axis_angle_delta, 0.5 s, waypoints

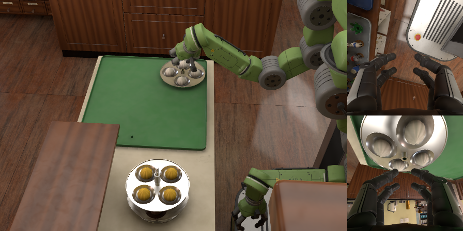R 515 -312 904, 26 -56 -79, 91 42 0, 26, tips 18 -21 147, 18 21 147, -18 21 147, -18 -21 147. L 213 187 560, 0 0 -100, -94 -34 0, 39, tips 18 27 147, 18 -27 147, -18 -27 147, -18 27 147. Base. Camera 397 997 1889, 8 -70 -71, -99 -12 1

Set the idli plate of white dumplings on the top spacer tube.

right position: -0.1 0.1 -3.8; gripper: 2.6; thumb: 0.0 0.1 0.0; index: 0.0 -0.1 0.0; middle: 0.0 0.0 0.0; ring: 0.0 0.0 0.0
left rotation: -0.93 0.37 0.03 0.1; gripper: 3.9; thumb: 0.0 0.0 0.0; index: 0.0 -0.1 0.0; middle: 0.0 -0.1 0.0; ring: 0.0 0.0 0.0
base: 0.0 0.0 0.0
